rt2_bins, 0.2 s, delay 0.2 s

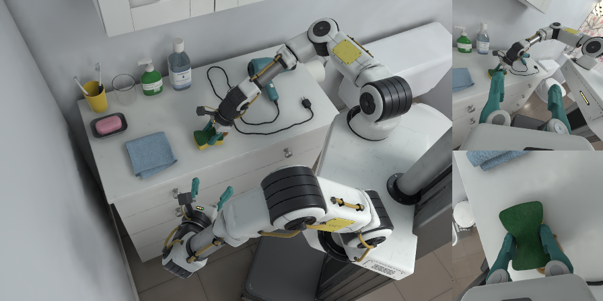R 520 -107 27, 36 31 -88, 66 -75 0, 36. L 395 194 286, 3 -99 -13, -99 -5 13, 72. Camera 269 571 1103, 14 -51 -85, -93 -36 6

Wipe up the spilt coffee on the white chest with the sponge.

0 122 113 128 128 128 128 135 128 128 128 128 128 128 0
